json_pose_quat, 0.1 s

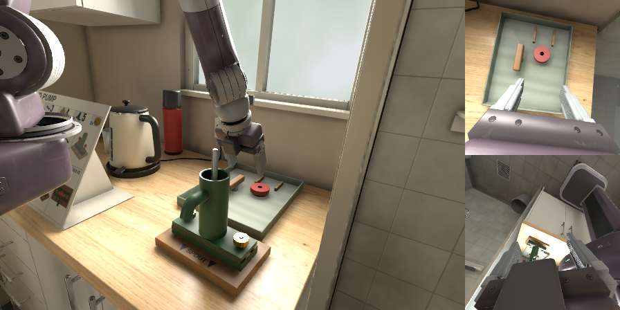R 342 -112 324, 3 43 -90, -80 -53 -28, 94. L 240 548 142, 1 47 -88, 100 -3 0, 72. Base. Camera 493 44 375, -47 81 -35, 85 52 6
{"right": {"position": [0.342, -0.112, 0.324], "rotation": [0.206, -0.870, 0.440, 0.087], "gripper": 0.094}, "left": {"position": [0.240, 0.548, 0.142], "rotation": [0.169, -0.696, -0.676, -0.173], "gripper": 0.072}, "base": [0.000, 0.000, 0.000]}

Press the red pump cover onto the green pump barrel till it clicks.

{"left": {"position": [0.237, 0.594, 0.111], "rotation": [0.183, -0.675, -0.691, -0.183]}}
